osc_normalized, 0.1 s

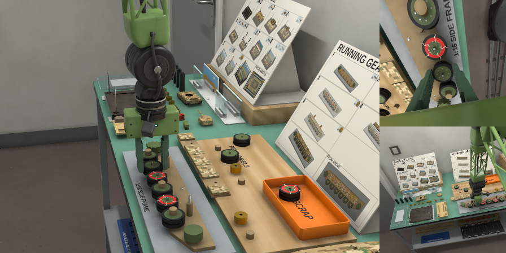R 766 26 32, 0 0 -100, -100 2 0, 42. Base. Camera 559 -1020 580, 25 89 -39, 96 -27 0

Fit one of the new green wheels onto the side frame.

[0.000, 0.000, 0.000, 0.000, 0.000, 0.000, -0.01, 0.000, 0.000, 0.000]
